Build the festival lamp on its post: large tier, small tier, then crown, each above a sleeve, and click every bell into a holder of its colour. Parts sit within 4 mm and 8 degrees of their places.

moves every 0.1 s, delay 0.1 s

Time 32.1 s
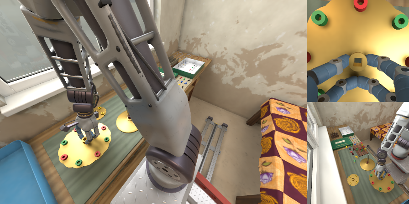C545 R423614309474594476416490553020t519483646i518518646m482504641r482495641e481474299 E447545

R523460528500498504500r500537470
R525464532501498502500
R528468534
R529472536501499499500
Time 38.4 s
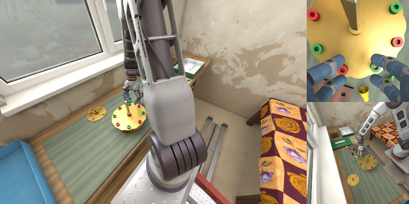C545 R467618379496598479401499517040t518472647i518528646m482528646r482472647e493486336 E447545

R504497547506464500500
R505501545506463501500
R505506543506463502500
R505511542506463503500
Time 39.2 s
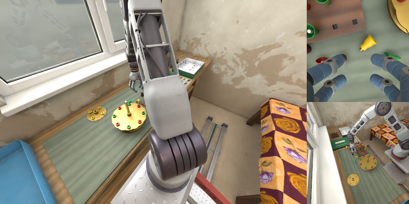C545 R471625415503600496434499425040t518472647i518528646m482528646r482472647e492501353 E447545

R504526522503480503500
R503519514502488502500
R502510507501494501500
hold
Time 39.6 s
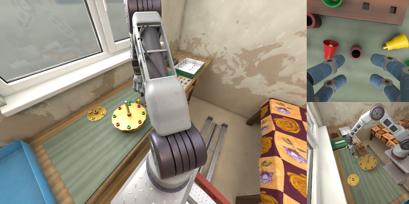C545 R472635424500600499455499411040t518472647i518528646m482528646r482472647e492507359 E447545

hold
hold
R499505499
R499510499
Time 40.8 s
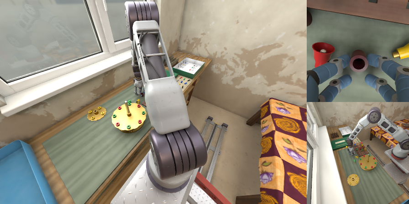C545 R472645423500600500456500410023t518481647i518520646m482518646r482483646e491513362 E447545

Rt500538476i500450464m500451464r500548464
Rt500538475i500450463m500462470r500538469
Rt500539475i500449462m500463471r500537470
Rt500538475
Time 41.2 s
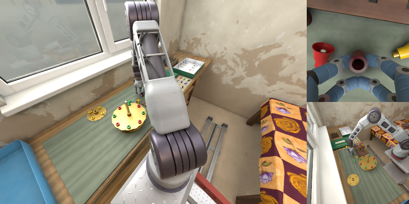C545 R472645423500600500456500410018t518484645i518518645m482505640r482496641e491513362 E447545

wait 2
R500493499
R499484496
R496472486
R493466474500498500500
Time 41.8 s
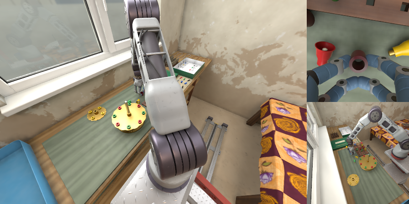C545 R472639421500600500456500410018t518484645i518518645m482505640r482496641e491508359 E447545

R490461464500497500500
R488461458500497499500
R487461454500497499500
R487463452499496500500
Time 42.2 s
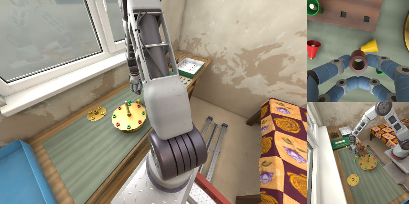C545 R468625407500600501459501409018t518484645i518518645m482505640r482496641e491496348 E447545

R487464452499496500500
R486464452499496500500
R486464452499496500500
R487465453499496500500
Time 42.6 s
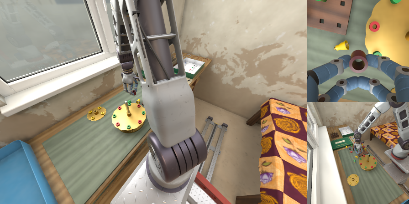C545 R462608385500600500465500406018t518484645i518518645m482505640r482496641e493479325 E447545

R487465453500496500500
R487465453500496500500
R487466455499497500500
R489470461499498500500
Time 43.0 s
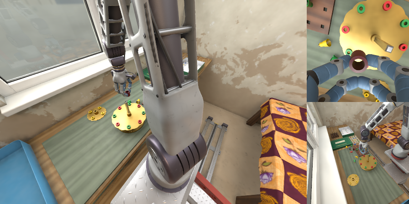C545 R457594365500600501470501405018t518484645i518518645m482505640r482496641e498471305 E447545

R492478471499498500500
R495486481
R497493491
hold
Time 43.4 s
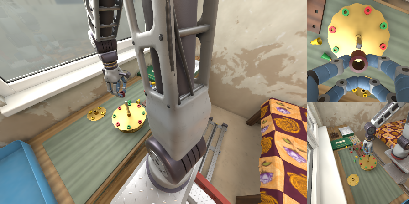C545 R455587356500600500472501404018t518484645i518518645m482505640r482496641e502468297 E447545

R499500500
hold
R500502500
R503508500
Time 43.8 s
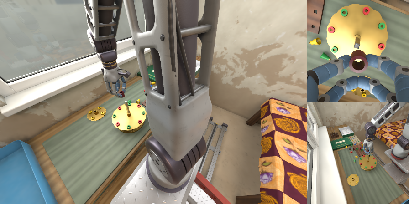C545 R454587356500600500472500404018t518484645i518518645m482505640r482496641e502468297 E447545

R506514500
R507516500
R506516500
R503514500
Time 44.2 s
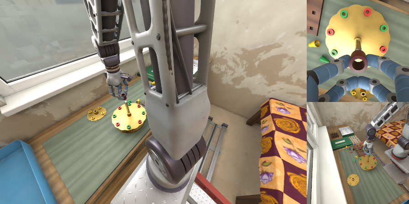C545 R457593356500600500472500404018t518484645i518518645m482505640r482496641e500469300 E447545

R501512500
R500511499
R500510499
R500508500
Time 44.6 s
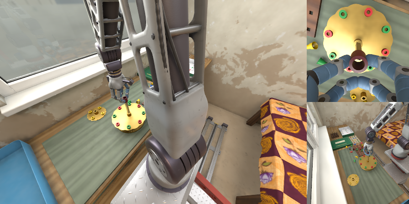C545 R457598356500600500472500404018t518484645i518518645m482505640r482496641e498470302 E447545

R500506501
R500504500
hold
hold
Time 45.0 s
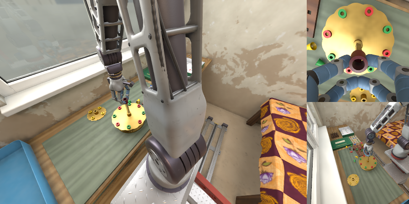C545 R457600356500600500472500404018t518484645i518518645m482505640r482496641e497470303 E447545

hold
R500507500
R500515500
R500527500
R500534500
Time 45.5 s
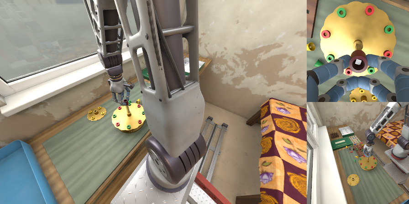C545 R457606356500600500472500404018t518484645i518518645m482505640r482496641e494472307 E447545

R500536500
R500532500
R500526500
R500521500
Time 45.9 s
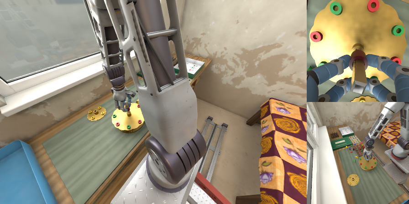C545 R457619356500600500472500404018t518484645i518518645m482505640r482496641e488477316 E447545

R500514500
R500509500
R500504500
hold
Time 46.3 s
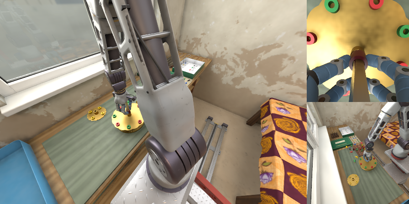C545 R457624356500600500472500404018t518484645i518518645m482505640r482496641e485479319 E447545

hold
hold
R500501500
hold
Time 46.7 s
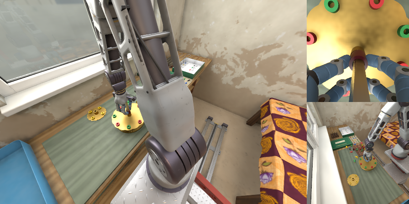C545 R457624356500600500472500404018t518484645i518518645m482505640r482496641e485479319 E447545

hold
R500500500t500529484i500458474m500470479r500530479
R500499500t500511496i500483494m500489494r500511494
Rt500499500i500500501m500499500r500501500
Rm500501500r500500499
Ri500500499r500500499
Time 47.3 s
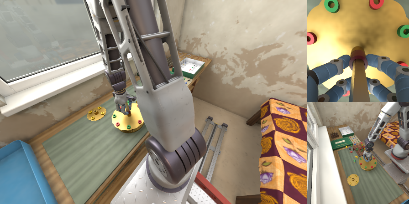C545 R457623356500600500472500404020t518483646i518519646m482506641r482494641e485479319 E447545

Rt500500499i500500499m500500499r500500499
Rt500498500i500502499m500501500r500498500
Rt500493500i500507500m500510502r500490502
Rt500489501i500510501m500516504r500484504
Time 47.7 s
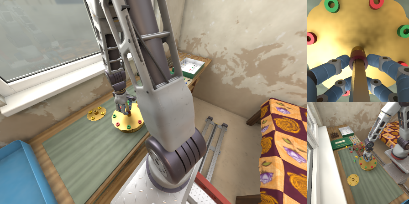C545 R457623356500600500472500404024t518481645i518521645m482507641r482493641e485479319 E447545

Rt500492501i500507501m500516504r500484504
Rt500497501i500503501m500512503r500488503
R500498500i500499501m500507502
R500492500m500504501r500496501
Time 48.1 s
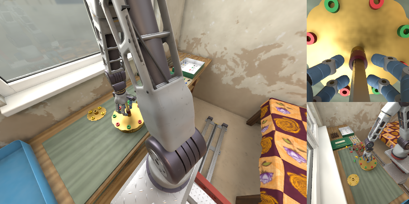C545 R457623356500600500472500404041t518472646i518529646m482524646r482476646e485479319 E447545

R497486501501500500500i500499500
R483484504503502502500
R468487507505504503500m500501500
R455497511505506504500
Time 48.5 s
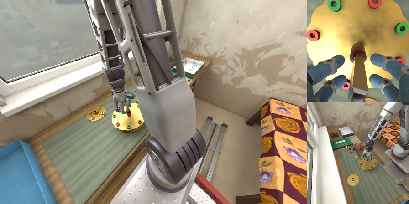C545 R452618357499600503470502405039t518473647i518528647m482527646r482473646e486477314 E447545

R448507513504509504500
R445515514503512504500
R445516514503514504500
R446518514502515505500
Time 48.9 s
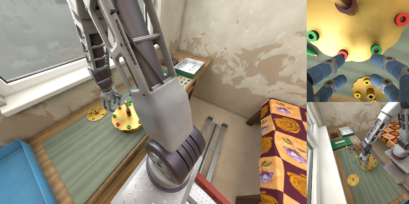C545 R431621362495599509457506410039t518473647i518528647m482527646r482473646e473484319 E447545

R447518514502516506500
R448517514503516507500
R448517514503515507500
R451516513502512507500
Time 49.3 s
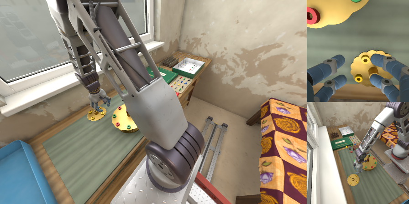C545 R409628368489598514438504422039t518473647i518528647m482527646r482473646e460494323 E447545

R457514511502510506500
R469510508502506505500
R480506505501503503500
R491503502
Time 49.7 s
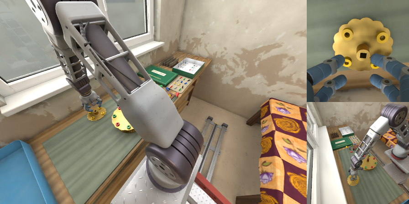C545 R393633372484597517429501430039t518473647i518528647m482527646r482473646e453501324 E447545

R497501500500501501500
hold
hold
R500504500
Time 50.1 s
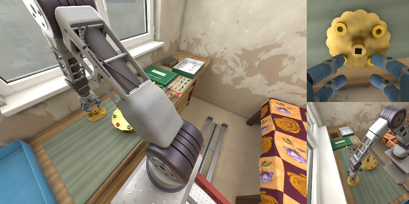C545 R392634372483597518428500431039t518473647i518528647m482527646r482473646e452501324 E447545

R500510500
R500517499
R500521499500499500500t500502500i500498500m500499500r500501500
R500518499t500505500i500495500m500495500r500505500
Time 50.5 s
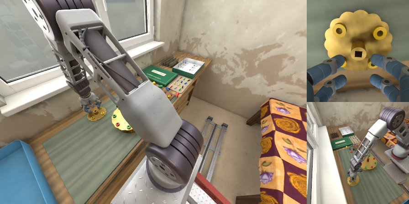C545 R392638372483597518428500431039t518473647i518528647m482527646r482473646e450505326 E447545

R500512500t500508500i500491500m500492500r500508500
R500506500t500510500i500489500m500489500r500511500
Rt500505499i500493499m500494499r500506499
Rt500517493i500475489m500476490r500524490
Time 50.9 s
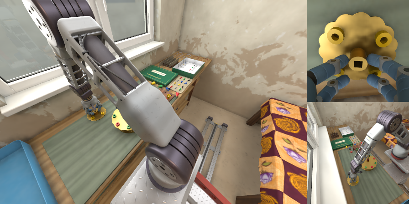C545 R392643372483597517428500430024t518480647i518521647m482519646r482481646e449507327 E447545

Rt500531482i500456472m500460474r500540474
Rt500539475i500448460m500455464r500545464
Rm500465472r500535472
Rt500539475i500447459m500464472r500536472
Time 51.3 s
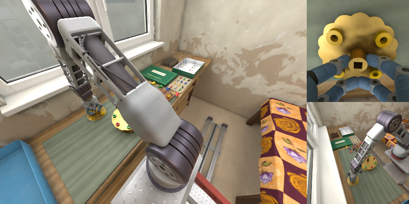C545 R392643372483597517428500430020t518483645i518519646m482505640r482495640e448507327 E447545

hold
hold
R501491500500502500500
R504482500500504500500
R514469501499510500500
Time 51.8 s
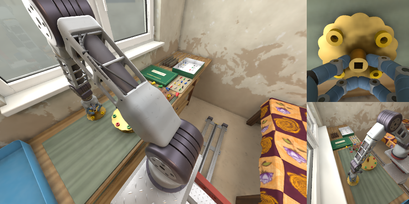C545 R392640372483597518427500432020t518483645i518519646m482505640r482496640e450505326 E447545

R525462502497517500500
R534456502497524499500
R538456502497529498500
R541457502497531498500
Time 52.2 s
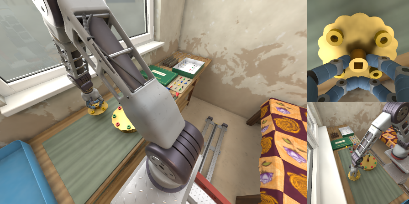C545 R405623373490598519409499458020t518483645i518519646m482505640r482496640e461492321 E447545

R543459502497532497500
R543460501499533497500
R542460501500533497500
R543459500501533498500
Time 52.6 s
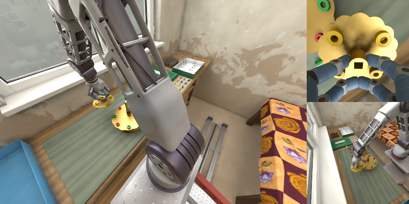C545 R423606374501598519400501502020t518483645i518519646m482505640r482496640e474482315 E447545

R543459500502532498500
R541460499503529498500
R537464499503525499500
R529472499503518500500
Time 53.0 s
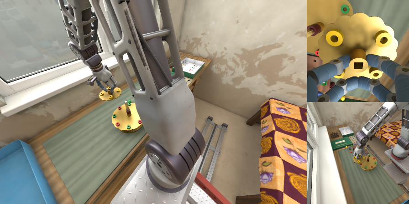C545 R440591373510598520409501542020t518483645i518519646m482505640r482496640e487474307 E447545

R520481499503511500500
R509491500501505499500
hold
hold
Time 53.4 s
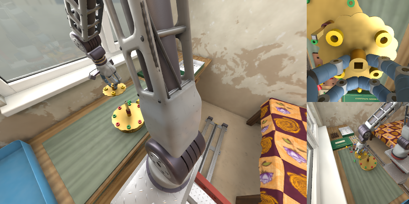C545 R445585373512597520414500551020t518483645i518519646m482505640r482496640e492472304 E447545

hold
R504503496500500500500
R509505491
R516506485500501501500
R520506482
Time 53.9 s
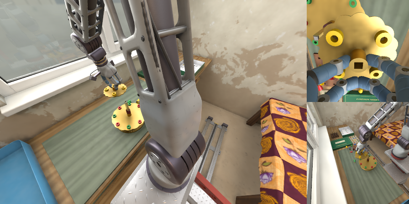C545 R447587371512597521414500551020t518483645i518519646m482505640r482496640e494471302 E447545

R523507479501501500500
R524507477501501500500
R523507478500501500500
R521506481
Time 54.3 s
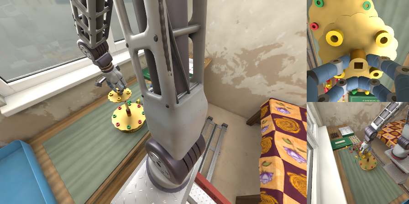C545 R457590363512597521415499553020t518483645i518519646m482505640r482496640e500468296 E447545

R515507486500501500500
R510506490
R504509495
R502510498
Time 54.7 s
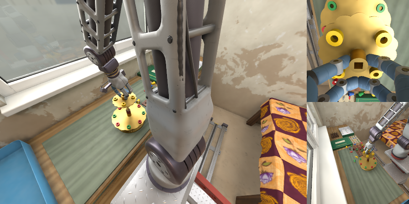C545 R463593357512597521416499554020t518483645i518519646m482505640r482496640e502468294 E447545

R500511500
R500510500
R499507500
R500504500t500538476m500464471
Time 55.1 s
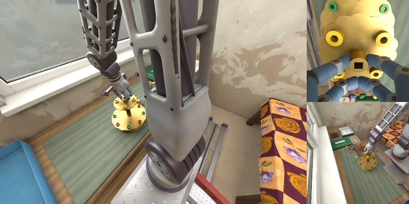C545 R463597357512597521416499553020t518483645i518519646m482505640r482496640e500468296 E447545

hold
hold
hold
R500507501
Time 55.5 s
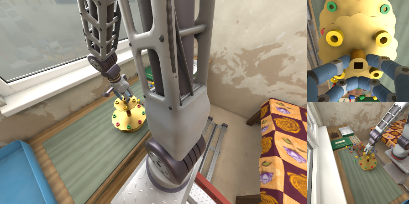C545 R463598357512597521416499554020t518483645i518519646m482505640r482496640e500468296 E447545

R500516501
R499526501
R500530500
R500529500
